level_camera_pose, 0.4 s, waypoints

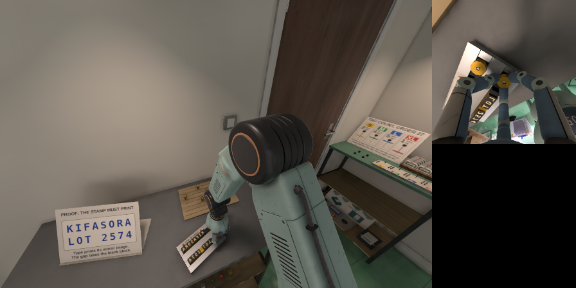R 6 689 342, 0 100 -1, 70 -1 -71, 19, tips 0 -17 146, 15 9 146, -16 8 146. Base. Camera 726, 0 52 85, 100 0 0
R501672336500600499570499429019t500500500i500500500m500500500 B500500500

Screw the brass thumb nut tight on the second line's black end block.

R501671336500600499573499432027t500496500i502502500m497501500
